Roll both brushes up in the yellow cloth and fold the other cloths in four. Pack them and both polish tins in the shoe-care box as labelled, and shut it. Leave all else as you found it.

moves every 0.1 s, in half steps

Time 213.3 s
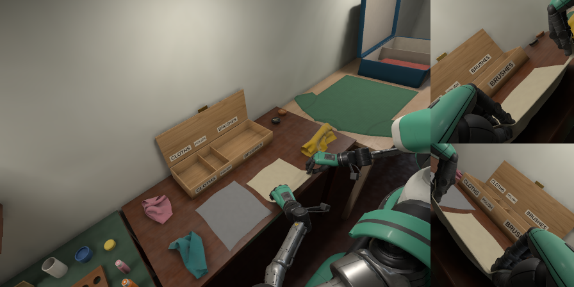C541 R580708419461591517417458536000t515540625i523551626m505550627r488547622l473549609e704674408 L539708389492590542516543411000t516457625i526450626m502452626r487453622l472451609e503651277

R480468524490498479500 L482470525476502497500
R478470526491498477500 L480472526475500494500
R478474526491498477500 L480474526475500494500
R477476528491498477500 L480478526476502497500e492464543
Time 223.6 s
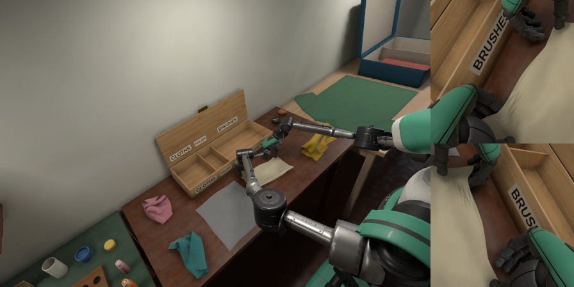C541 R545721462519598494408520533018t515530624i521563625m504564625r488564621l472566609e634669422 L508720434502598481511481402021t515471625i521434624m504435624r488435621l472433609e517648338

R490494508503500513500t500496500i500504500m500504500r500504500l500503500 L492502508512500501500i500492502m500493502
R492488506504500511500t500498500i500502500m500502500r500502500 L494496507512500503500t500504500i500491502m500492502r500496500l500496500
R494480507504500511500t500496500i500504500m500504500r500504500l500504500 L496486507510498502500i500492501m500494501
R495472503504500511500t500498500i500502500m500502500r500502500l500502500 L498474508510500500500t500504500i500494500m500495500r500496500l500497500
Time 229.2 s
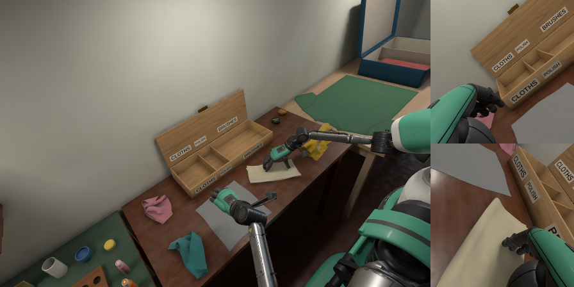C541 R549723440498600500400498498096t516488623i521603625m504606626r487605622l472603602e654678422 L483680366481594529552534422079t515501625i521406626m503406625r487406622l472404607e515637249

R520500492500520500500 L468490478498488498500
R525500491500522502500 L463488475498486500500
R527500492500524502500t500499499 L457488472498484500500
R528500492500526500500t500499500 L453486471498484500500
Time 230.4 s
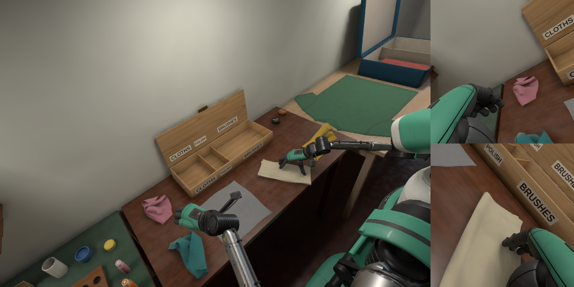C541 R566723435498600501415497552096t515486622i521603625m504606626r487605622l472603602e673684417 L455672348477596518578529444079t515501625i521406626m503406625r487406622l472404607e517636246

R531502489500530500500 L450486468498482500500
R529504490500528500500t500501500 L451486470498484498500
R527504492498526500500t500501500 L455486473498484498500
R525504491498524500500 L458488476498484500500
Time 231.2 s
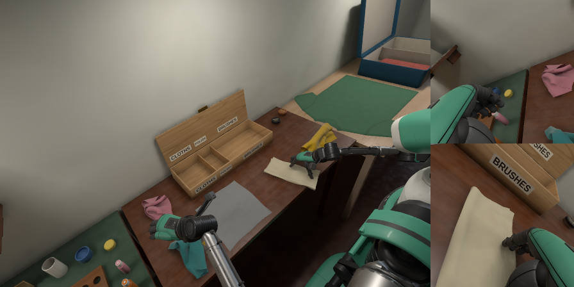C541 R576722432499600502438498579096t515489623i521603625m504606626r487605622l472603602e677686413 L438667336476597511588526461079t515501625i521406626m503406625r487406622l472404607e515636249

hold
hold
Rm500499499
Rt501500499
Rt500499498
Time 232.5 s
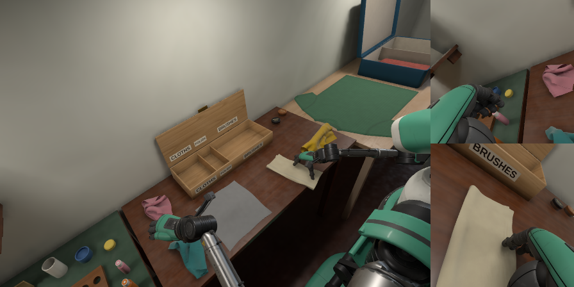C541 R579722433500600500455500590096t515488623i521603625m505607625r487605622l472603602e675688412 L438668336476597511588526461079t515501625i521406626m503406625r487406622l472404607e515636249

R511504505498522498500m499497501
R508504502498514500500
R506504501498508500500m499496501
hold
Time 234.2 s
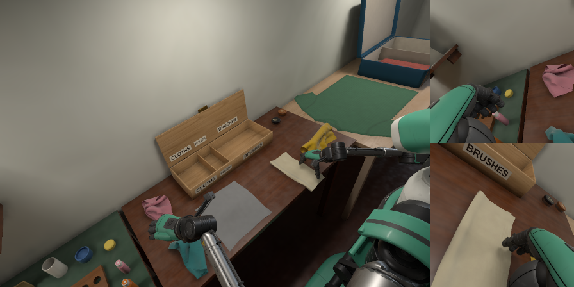C541 R584717428499600501456499590096t515489623i521603625m504604626r487605622l472603602e678687412 L438668336476597511588526461079t515501625i521406626m503406625r487406622l472404607e515636249

R521504464517488508500i500501500
R524508458520486511500t500503501i500499500m500499500r500499500l500499501e554484490
R524510458522486513500t500501501i500501500l500497502
R519510461522486513500m500498499r500499500l500498501
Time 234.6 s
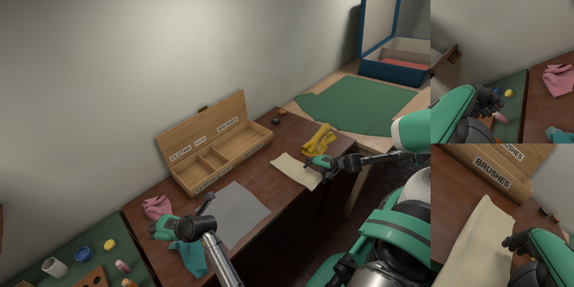C541 R589718420491598515448482584096t515491624i521603625m504604626r487604622l472602604e689685409 L438668336476597511588526461079t515501625i521406626m503406625r487406622l472404607e515636249

R513510468522486513500
R509514477523486516500t500502501i500498501m500501500r500498500
R504518484525486518500t500501500i500499500m500499500l500499501
R501524488526486520500t500502500i500498500m500498500r500498500l500499501
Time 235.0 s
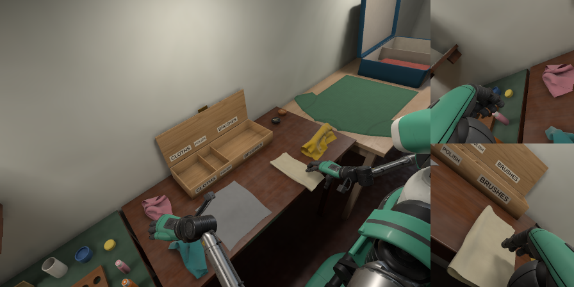C541 R590721417477593530444463574093t516493624i521600626m504603625r487602622l472601604e697682406 L438668336476597511588526461079t515501625i521406626m503406625r487406622l472404607e515636249

R500530490528486521500
R500534490528486523500m500499500r500498500
R500534492526486522500t500506501m500498500
R499528494520490519500t499501500i500505498l500499501
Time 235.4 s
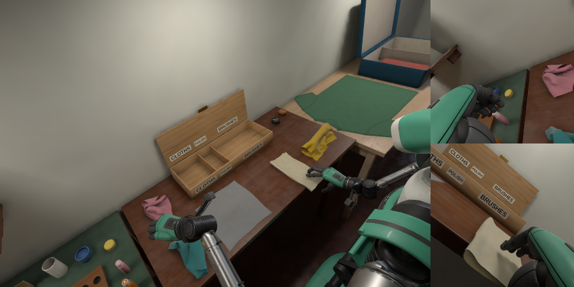C541 R589727415460581543445442559087t516496624i521596627m504600625r487600622l472600605e702682402 L438668336476597511588526461079t515501625i521406626m503406625r487406622l472404607e515636249

R499520496515492514500i500503498r500499500
R498512500508496508500t500499500m500498501r500498500
R495504505m500499500
R489498512t500501500m500499500l500499500
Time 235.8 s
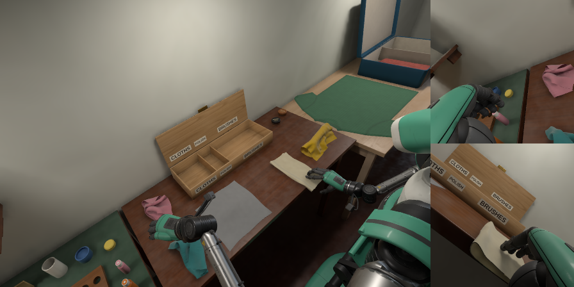C541 R588729416455577546446436555086t515495624i520595627m504598625r487599622l472599605e702683400 L438668336476597511588526461079t515501625i521406626m503406625r487406622l472404607e515636249

R485496519m500499500
R482496525t500502500i501508498r500499500l500499501
R482498525t500509501i500503499m500497500e487502513
R483496523t500501500i500503498m500498500r500498500l500499501
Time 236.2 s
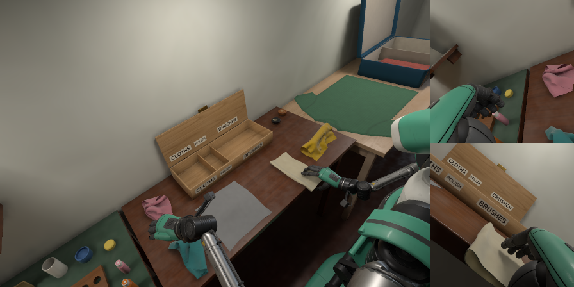C541 R584729420455577546446436555082t515500625i521599626m504596625r487598622l472598606e700684401 L438668336476597511588526461079t515501625i521406626m503406625r487406622l472404607e515636249

R488496516i500499499
R493496511t500499499i500498499m500497500r500496500l500498501
R499496504i500495500l500498501
R502494500t500505500i500494500m500495500r500496500l500496502
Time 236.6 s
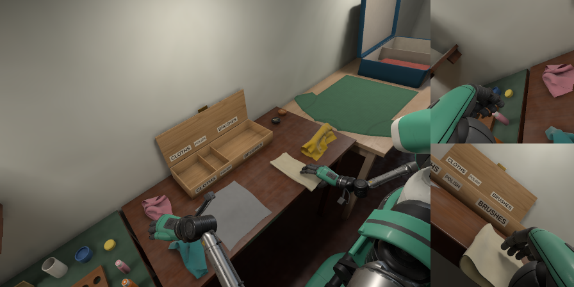C541 R583728422455577546446436555079t515500624i521595625m504593625r487594622l472596607e699684402 L438668336476597511588526461079t515501625i521406626m503406625r487406622l472404607e515636249

R503492497i500495500m500496500r500496500l500496502
R503494497t500506500i500495500m500495500r500496500l500496502
R502494498t500501500i500499500m499500500r500495500l501496501
R502496498t500507500i500497500m500498500r500494500l500495501
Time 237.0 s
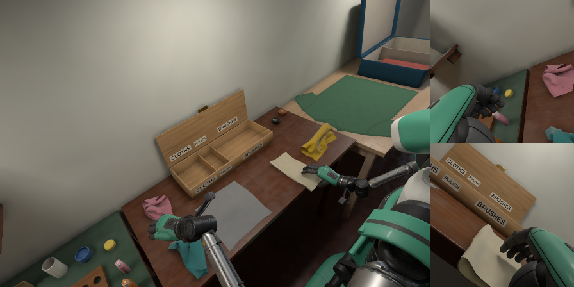C541 R584727422455577546447436555070t515505624i521591625m504590625r488589622l473590609e699684403 L438668336476597511588526461079t515501625i521406626m503406625r487406622l472404607e515636249

Rt500502500r500499500l500499500
Rt500506500i500497500r500497500l500497500
Rt500499500m500499500r500501500l500501500
Rr500501500l500502500
R500498500t500501500i500499500r500498500l500499500
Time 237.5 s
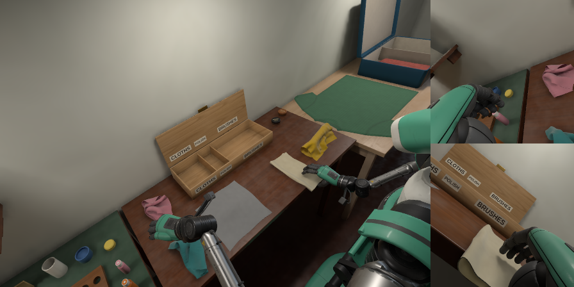C541 R584727421455577546446436555065t515507624i521588625m504588625r487587622l472590609e699683403 L438668336476597511588526461079t515501625i521406626m503406625r487406622l472404607e515636249

R500498498t500507500i500497500m500498500r500496500l500495500
R502496498t500502500r500498500l500498500
R503496497t500503500r500496500l500497500
R503494497t500509500i500495500m500497500l500497500
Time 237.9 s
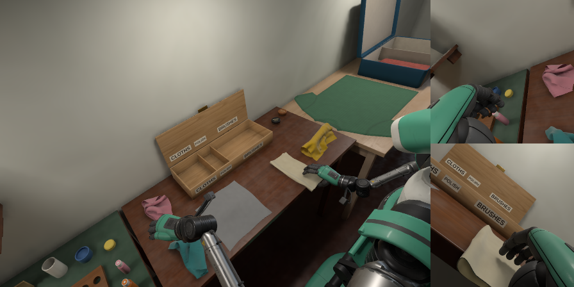C541 R584726421455577546446436555060t515510624i520585625m504586625r488583622l472585609e700683403 L438668336476597511588526461079t515501625i521406626m503406625r487406622l472404607e515636249

R505496497t501517499i500491500m500495500
R505496497t500511499i500495500m500497500r500497500l500498500
R503494497t500506499i500497500m500497500r500496500l500497500
R502492498t500506499i500497500m500496500r500494500l500495500
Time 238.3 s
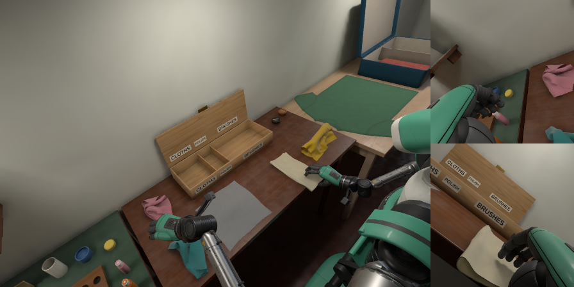C541 R585726420455577546446436555046t516519624i520578625m504582625r488579622l472580609e701683402 L438667336476597511588526461079t515501625i521406626m503406625r487406622l472404607e515636249

R502494498r500495500l500495500
R505494497t500505500i500497500m500496500r500496500l500496500
R505494495t500505500i500497500m500497500r500497500l500497500
R505494497t500505500m500497500r500497500l500497500
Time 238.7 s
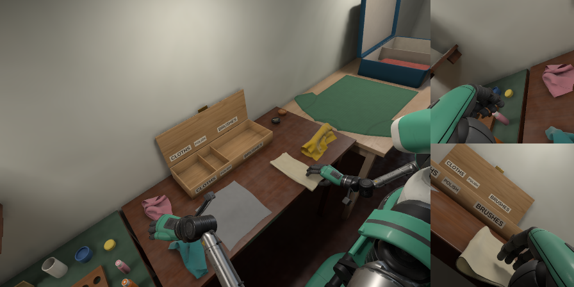C541 R586724419455577546446436555037t516523624i520574625m504577625r488573622l472575609e701682403 L438668336476597511588526461079t515501625i521406626m503406625r487406622l472404607e515636249

R503496497t500505499i500497499m500497499r500496500l500497500
R503496497t500505499i500497499m500496499r500496500l500496500
R503496495i500497500
R503496495m500498500
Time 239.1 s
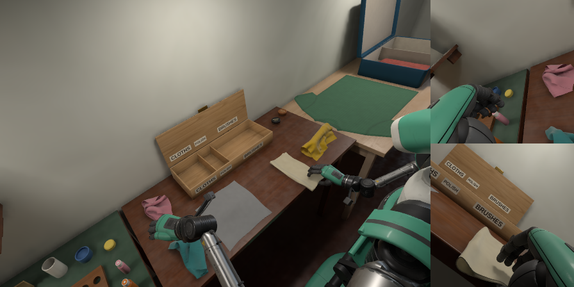C541 R587724419455577546447436555029t516528623i520571625m504573624r488569622l472571609e702681403 L438668336476597511588526461079t515501625i521406626m503406625r487406622l472404607e515636249

R503496497t500503500i500497500m500498500r500499500l500498500
R503496497t500505499i500496499m500497500r500498500
R503494497t499499501i501497500m500497500r500495500l500495500
R503494497t499504502i501493501m500492501r500490500l500490500
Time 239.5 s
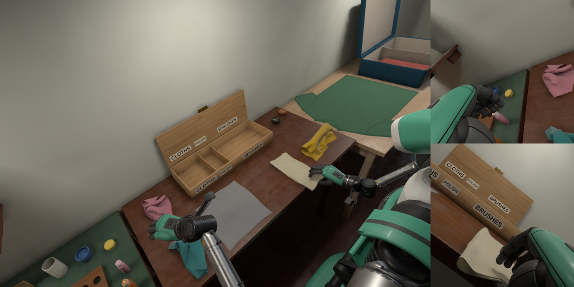C541 R587723418455577546446436555023t516530623i521567625m504570625r488566622l472568609e702681402 L438668336476597511588526461079t515501625i521406626m503406625r487406622l472404607e515636249

R505494497t499505502i500491501m500490501r500494500l501494500
R505496497t500502500i500496500m500496500r500494500l501494500
Rt500505500i500494500m500495500r500494500l501494500
R502498498t500505500i500495500m500495500l500495500
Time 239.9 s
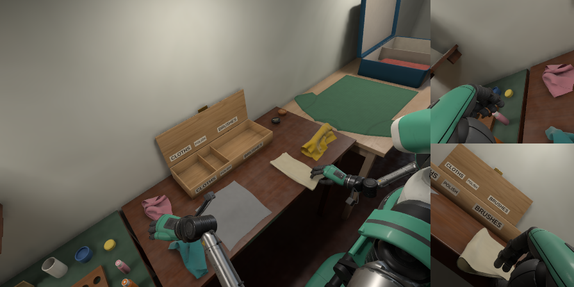C541 R588722417455577546446436555013t515534624i521560625m504563625r488558622l473560609e703680402 L438668336476597511588526461079t515501625i521406626m503406625r487406622l472404607e515636249

Rt500504500m500495500r500494500l500495500
Rt500505500i500494500m500495500r500494500l500495500
R500498500t500505500i500494500m500495500r500494500l500495500
Rt500505500i500494500m500495500r500494499l500494500
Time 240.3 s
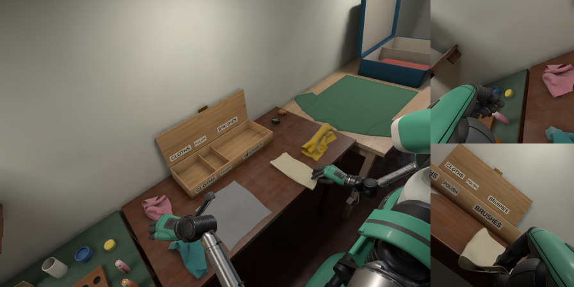C541 R588722417455577546446436555001t515539625i521554627m504556626r488550622l472553610e703680402 L438668336476597511588526461079t515501625i521406626m503406625r487406622l472404607e515636249

Rt500507499i500492498m500494499
Rt500508499m500494500
Rt500504499i500496499m500494500r500499500
Ri499496499m500493499
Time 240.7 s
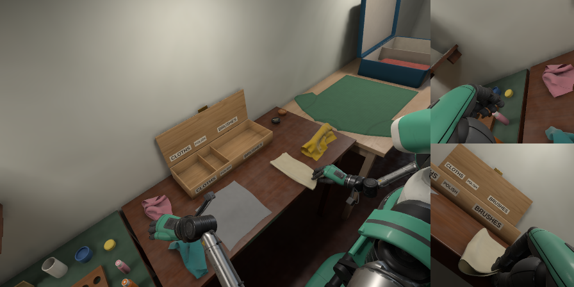C541 R588722417455577546446436555000t514538626i522552626m504551627r487547621l472549610e703680403 L438668336476597511588526461079t515501625i521406626m503406625r487406622l472404607e515636249

Rt501514495i499492497m500497497
Rt502523492i498488495m500496496
Rt503530489i498485494m501494496
hold
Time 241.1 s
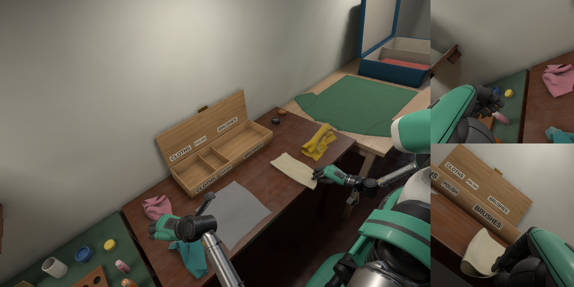C541 R588722417455577546446436555000t514540626i523551626m504552626r487547622l472549609e703680403 L438668336476597511588526461079t515501625i521406626m503406625r487406622l472404607e515636249

hold
hold
R497490505497500497500
R491482512492500492500
